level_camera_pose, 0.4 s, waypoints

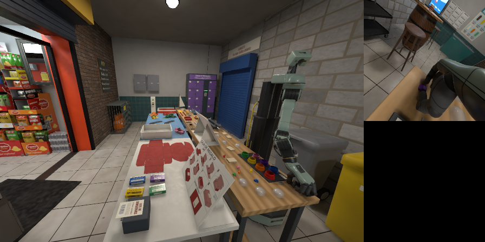R 669 562 545, 0 100 0, 26 0 -97, 13, tips 22 33 129, 23 79 131, 8 52 90, -13 48 80. Base. Camera 565, 1 28 96, 100 -2 0
R667640386500600500526500403013t500500500i500500500m500500500r500500500 B500500500

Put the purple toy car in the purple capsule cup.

R667641386500600500526500403006t500505500i501495500
